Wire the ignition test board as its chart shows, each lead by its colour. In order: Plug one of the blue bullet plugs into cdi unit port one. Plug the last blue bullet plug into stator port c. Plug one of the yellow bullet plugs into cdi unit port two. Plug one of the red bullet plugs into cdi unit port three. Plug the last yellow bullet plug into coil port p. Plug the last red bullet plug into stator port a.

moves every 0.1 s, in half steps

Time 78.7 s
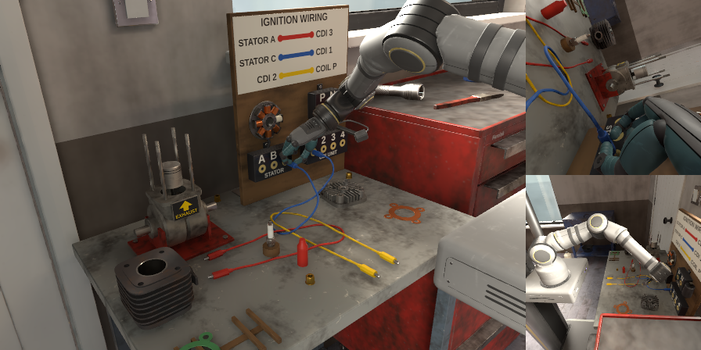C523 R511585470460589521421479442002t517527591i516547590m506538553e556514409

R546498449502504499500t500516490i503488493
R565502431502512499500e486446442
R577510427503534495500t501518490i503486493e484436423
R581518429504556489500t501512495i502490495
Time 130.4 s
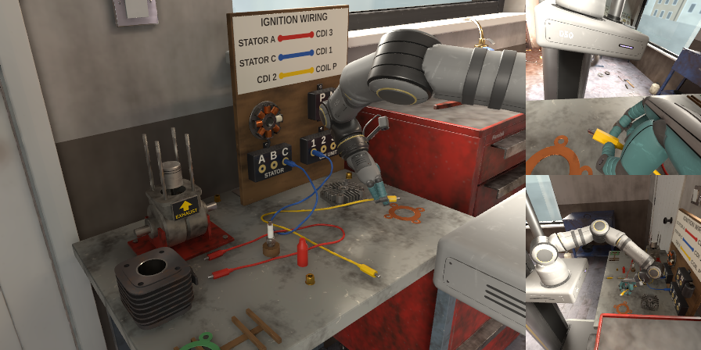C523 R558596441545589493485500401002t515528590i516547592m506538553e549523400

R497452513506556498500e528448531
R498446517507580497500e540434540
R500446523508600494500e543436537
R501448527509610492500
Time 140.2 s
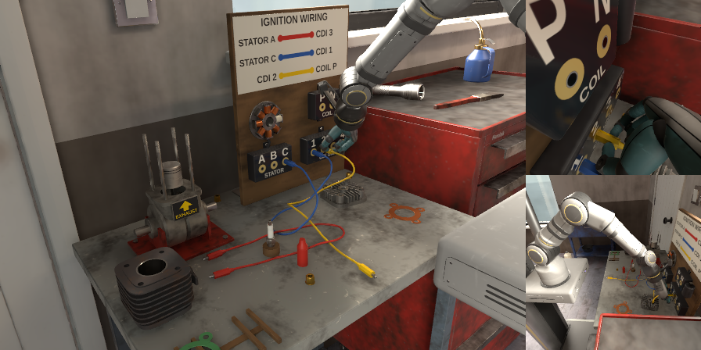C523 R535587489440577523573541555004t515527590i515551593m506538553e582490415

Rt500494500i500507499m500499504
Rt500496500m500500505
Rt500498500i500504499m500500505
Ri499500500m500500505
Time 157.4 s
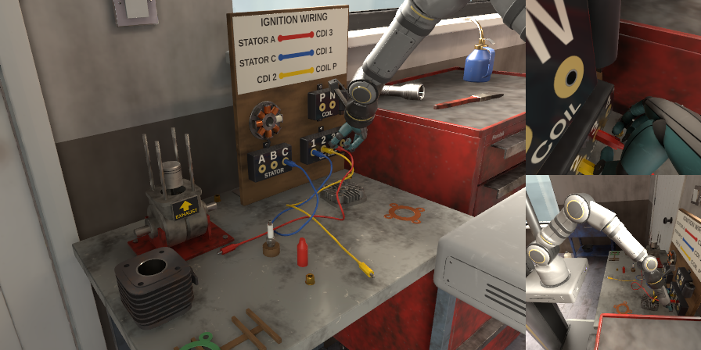C523 R541587494440577523573540555010t514523590i514556591m506536559e578490413

R509490498
R518482493
R527472486
R540460467504488499500m500500501
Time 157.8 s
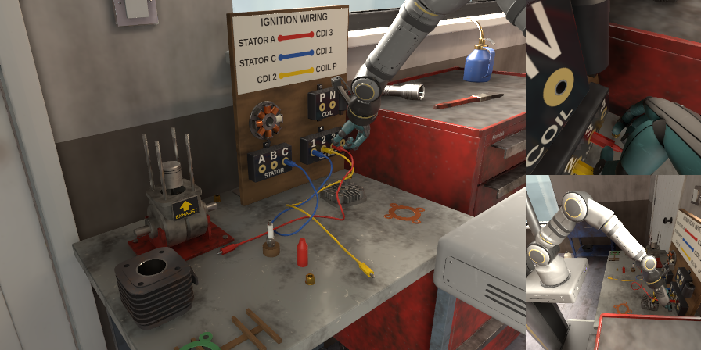C523 R543585493440577523573540555010t514523590i515556592m506536562e579488412

R553454439513468500500
R551460414523444500500
R535474394530422499500
R514488388534410498500
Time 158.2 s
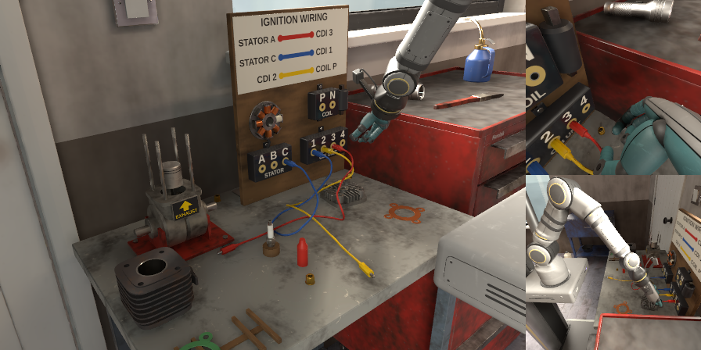C523 R551578482436575516558533574010t514523590i515556592m506536562e582479402

R497496392536402497500
R489500401539402497500e483496473
R485504409540400496500e487504493
R481506413540400496500e485510504
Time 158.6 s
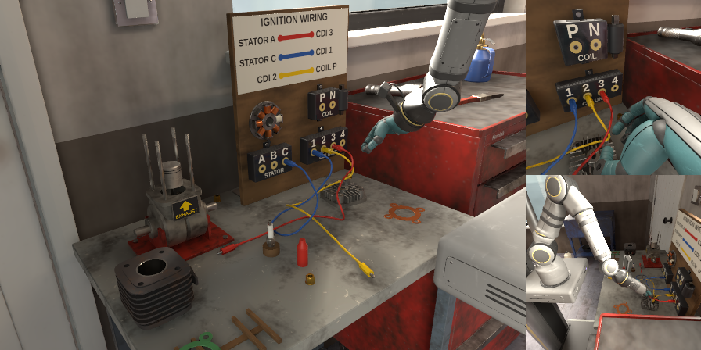C523 R550578464434575497511514598010t514523590i515556592m506536562e579477395

R477508415539400494500e487512513
R476508416535398492500e487514516
R476508419534398491500
R474510418528396490500
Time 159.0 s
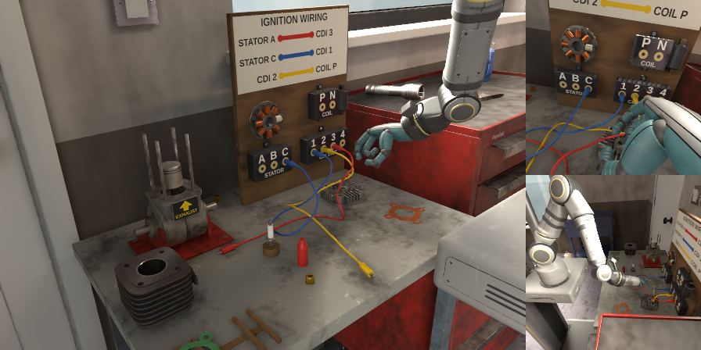C523 R547580450445581479458494590010t514523590i515556592m506536562e577479397

R474512418525396490500
R474514418518394490500
R472518417514392489500
R469524417507392487500e458532506
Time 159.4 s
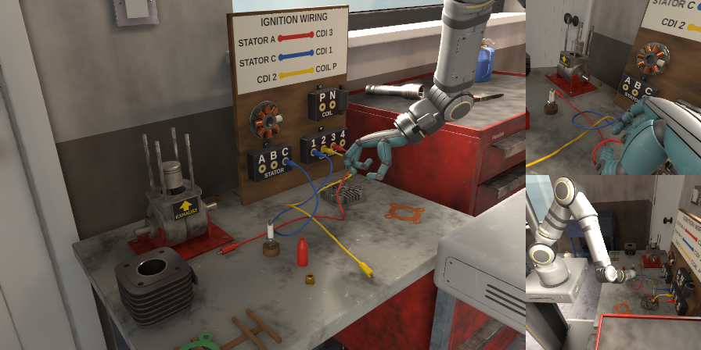C523 R543582436466587464415488552010t514523590i515556592m506536562e575481399

R466528414501392486500
R464534411496394485500
R463540407491394486500
R463552401487398487500
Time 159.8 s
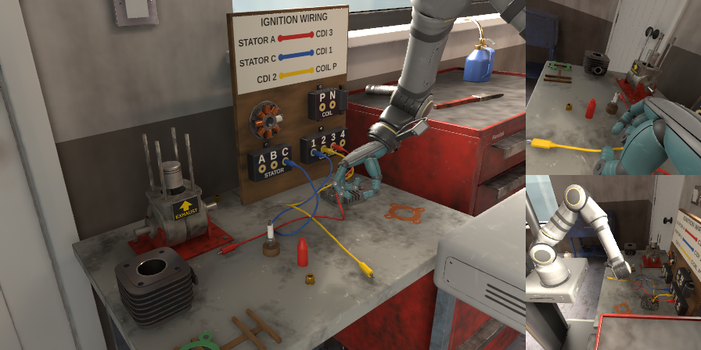C523 R538587422498588453400496495010t514523590i515556592m506536562e567487399

R468566397484406487500
R476572406486426489500
R488570428
R496552454496480498500
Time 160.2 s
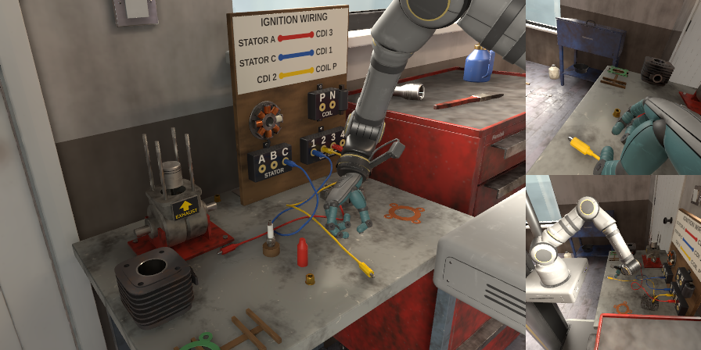C523 R535596408524584452411500455010t514523590i515556592m506536562e557498398

R502532477
hold
R502504499500500500500
hold
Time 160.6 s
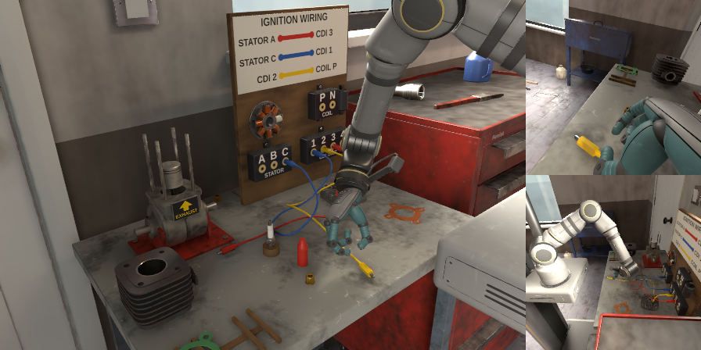C523 R535602404527584452413500450010t514523590i515556592m506536562e556500398

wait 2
R503500497499504498500
R506500495499508498500
R508500491496512498500
R510500490496514498500
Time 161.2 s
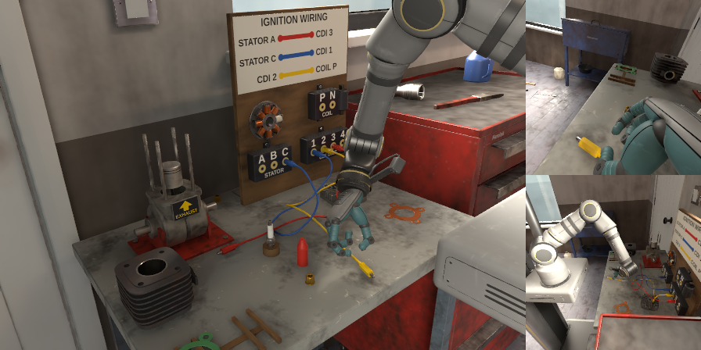C523 R535602403526583451412500453010t514523590i515556592m506536562e556500398

R511502488495514497500
R511504488495516497500
R510506490495516497500
R508508491496514498500
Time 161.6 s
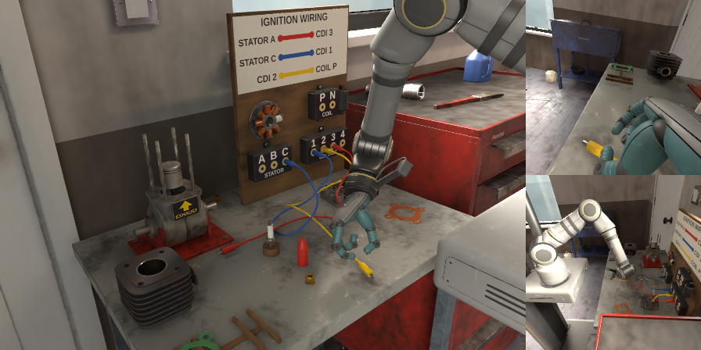C523 R537602401523581447408500461010t514523590i515556592m506536562e556500398

R508510494497510500500
R506512495497506500500
R505512496497506500500
R503514497
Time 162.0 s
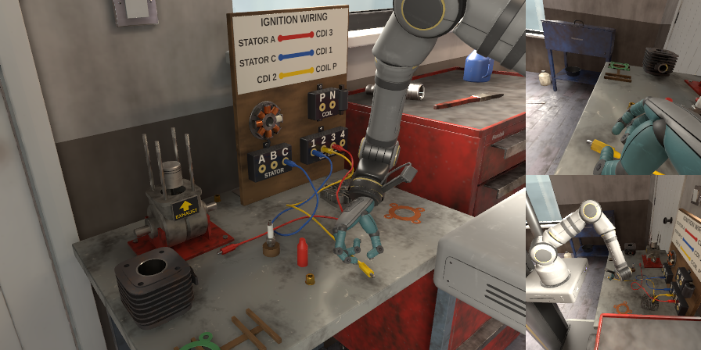C523 R538604400521580444406500465010t514523590i515556592m506536562e556500399

R503514500
R503516500
R501514502
R500516500
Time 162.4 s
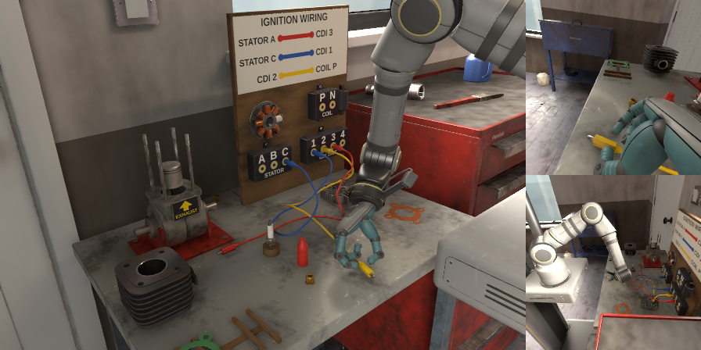C523 R538607399520580444406500466010t514523590i515556592m506536562e556502400

R500514500
R500514500
R501514502
R501516502
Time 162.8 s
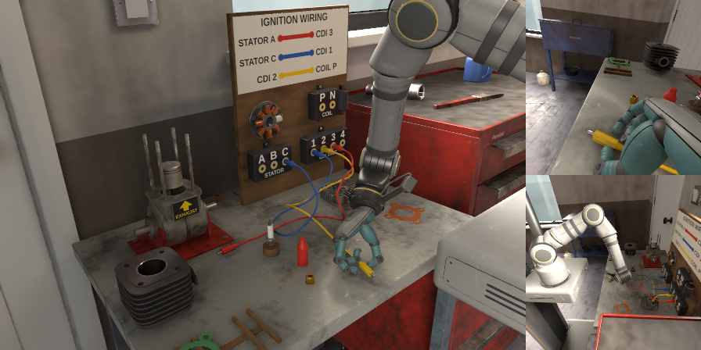C523 R538609399520580443406500466010t515523590i515555591m506536562e555504401

R501498502
Rt499500501i499500501m499501500
hold
hold
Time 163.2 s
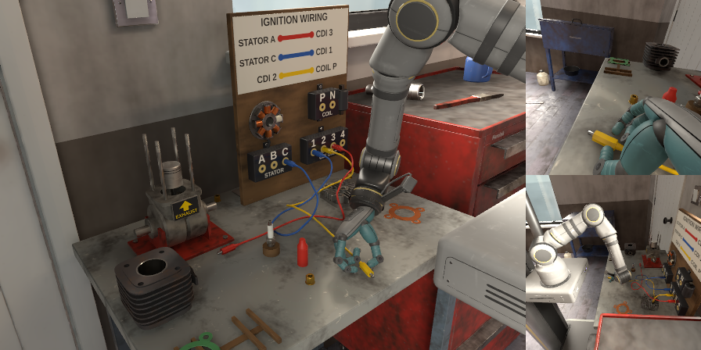C523 R538609399520580444406500466010t515523590i515555591m505536562e555504401

hold
hold
Rt500505500i500495500
hold
hold
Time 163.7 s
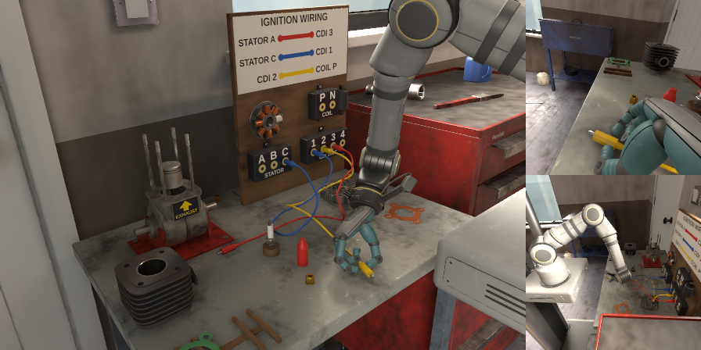C523 R538608399520580444406500466006t514526591i515553592m505537562e555504401

Ri501495500
Ri501495500
Rt500497500i500498500
Rt501503497i501495496m501500499
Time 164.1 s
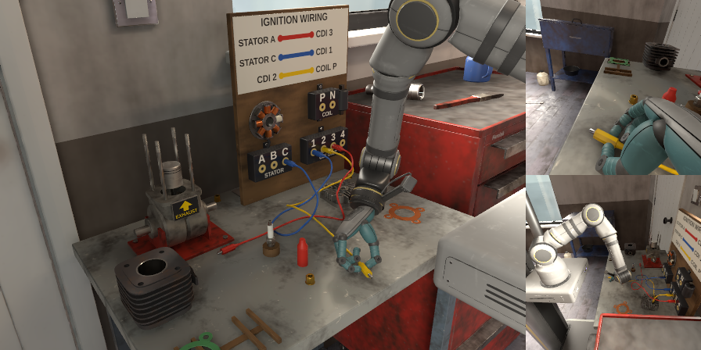C523 R538608399520580444406500466003t514527591i515550593m505537562e555504401

Rt501510494i502490493m501500497
Rt501513493i502489493
Rt501509496i501493496m500500497
R503496500t501510496i501491496m500500497
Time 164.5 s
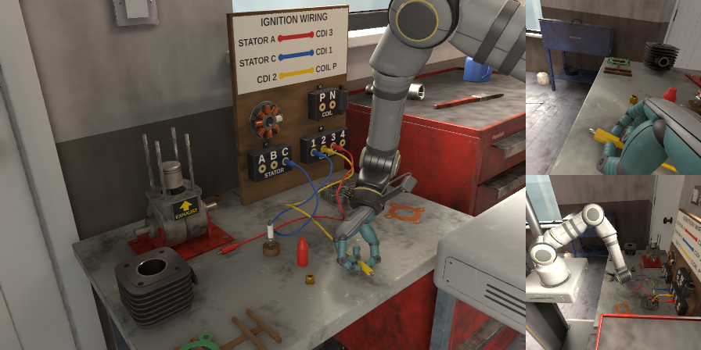C523 R538609399520580444406500466001t514528589i516548590m506537559e555504401

R503488500t502508497i502493497
R501476502t502506498i501494498m500500497
R500464500
R500452500m500500498
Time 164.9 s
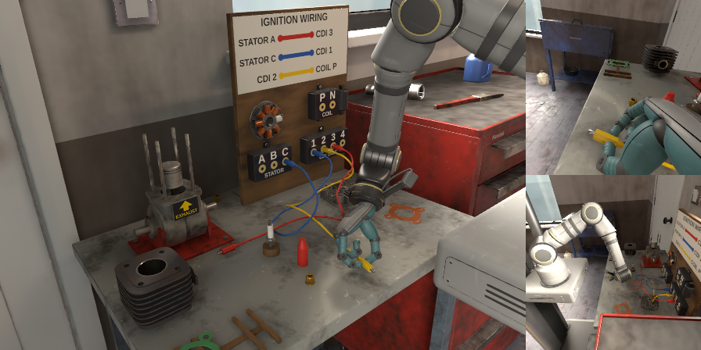C523 R538606399520580444406500466002t515528590i516548591m506537556e556501400

R500444500t501506498m500500498
R501448502
R501464502
Rm500501498
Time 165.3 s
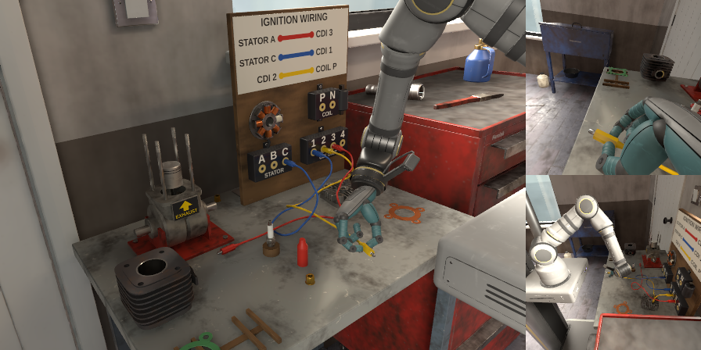C523 R538598399520580444406500466002t515528590i515548592m506537554e559495397

hold
hold
hold
R498478504t501507497i502493496
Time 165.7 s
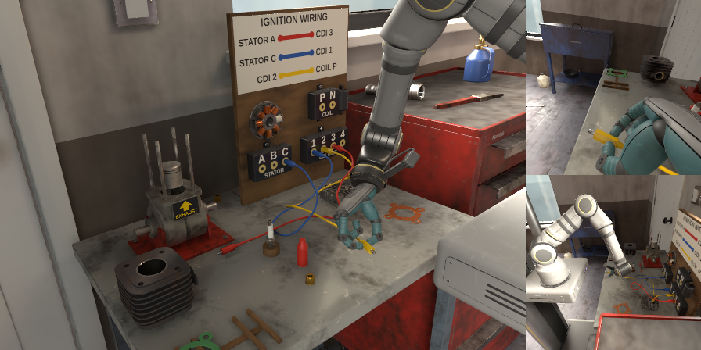C523 R538597399520580444406500466002t515528590i515548592m506538552e559495397

R494454512500504500500t501508497i502492496
R482420532502520506500
R469400554506542513500
R458394575508568522500
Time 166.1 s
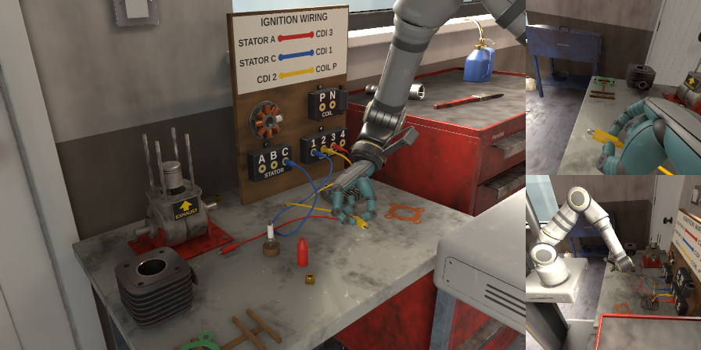C523 R534585404510582443402497478002t515529590i517548592m506538552e564488395

R454402586510588528500
R454420592508602532500
R455434591505608532500t502510496i501490494e558452473
R457446589501610530500t502511495i501488493e544464472
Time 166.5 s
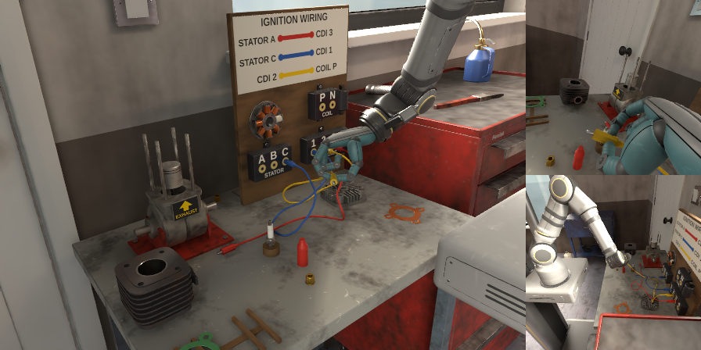C523 R526574417473583451404483524002t515529590i518548592m506538552e575478392

R460454587499610527500t502513493i500486491e533472468
R465462590493610523500t503515492i498485490e523478468
R474466591490612519500t504517490i502484489e516482466
R485470592484612515500e511484463
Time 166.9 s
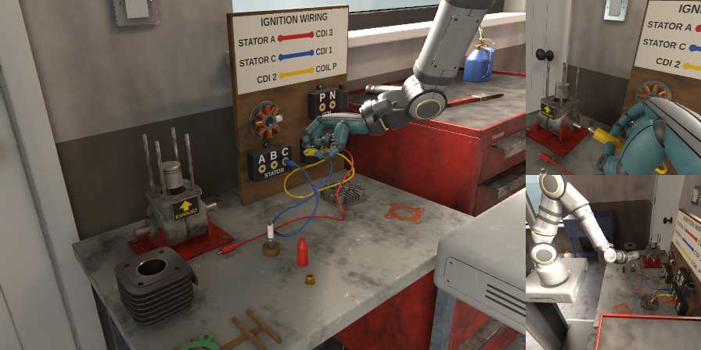C523 R518566434436575480444473578001t515529590i516547591m506538552e580474387

R497472595482612510500
R513474595478612505500
R524476594477612500500
R535480585473606496500e470506437
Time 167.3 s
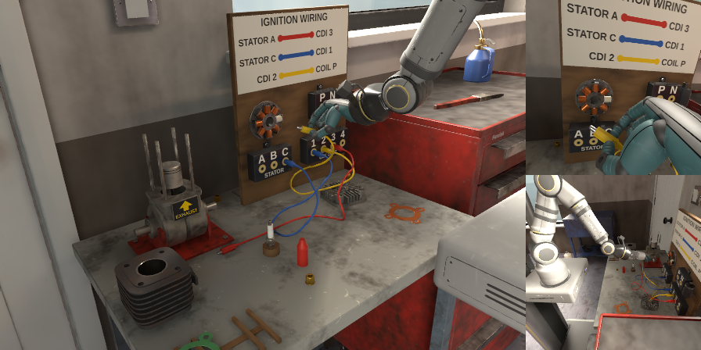C523 R521561451432572514501482598001t516529590i515547591m506538552e581472381

R543488578472598491500e423534403
R543488568474586490500e376580364
R531480560479570494500e348634345
R516468551487556497500e351668361
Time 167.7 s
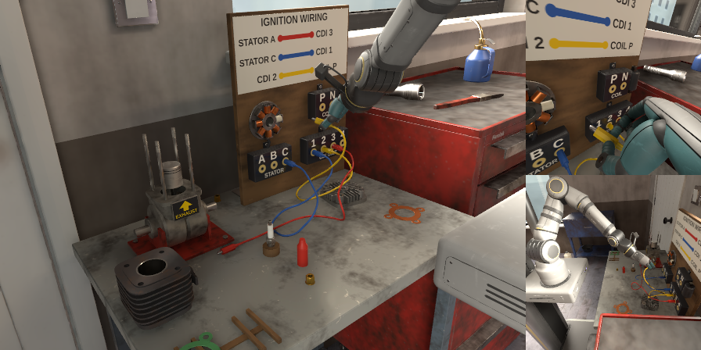C523 R529561462447579530545496589001t516529590i515547591m506538552e567480365

R513466548489548496500e376670408
R525474557488552492500t502515493i503486491e405650472
R543488581483562488500t501510495i502490494
R551500600483566485500t501508497i502492496
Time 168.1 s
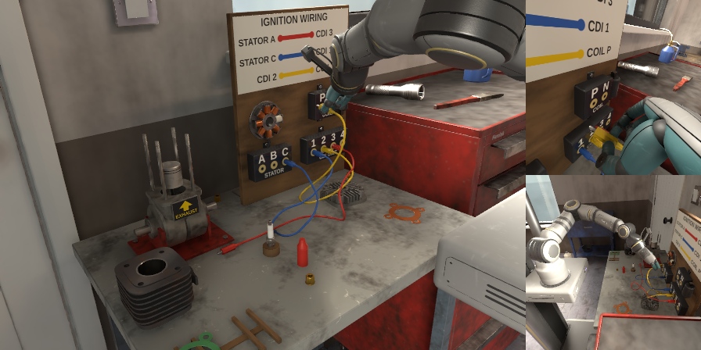C523 R533557472460583538569500573001t516529590i516547592m506538552e549504356

R541516598486550489500t501510496i502490494
R525524578491530492500t501512494i501488492
R509520546t502514493i502486491
Rt503515492i503485490
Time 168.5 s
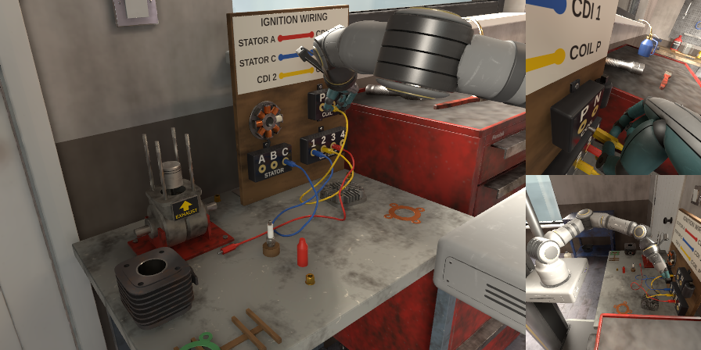C523 R537560484471587540581500559001t515529590i515547592m506538552e543515370

Rt502513493i502487491
Rt501508497i502491495
Ri502492495
hold
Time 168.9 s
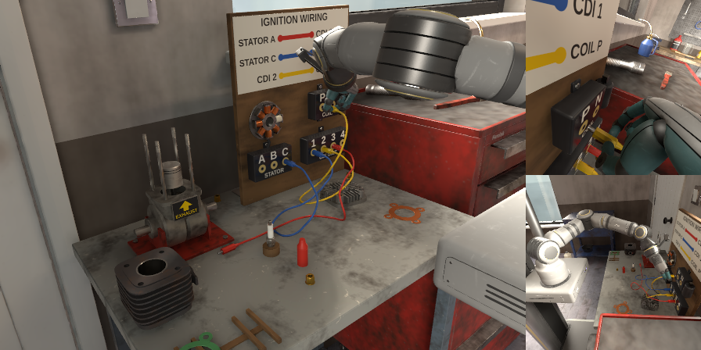C523 R537561485471587540581500559002t516528590i517547592m506538552e543515371

R501502502t501508497
R501506502501498502500
R501510504
R499510506
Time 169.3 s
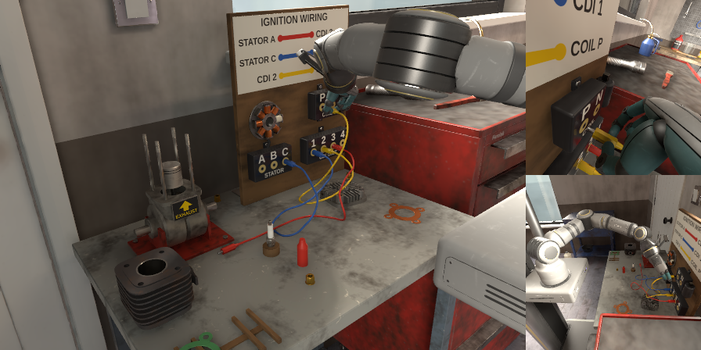C523 R537562485470587540580500560002t516528590i517548592m506538552e543515371

R498506507
R496502508t501507497i500492495
R495498509
R494494512
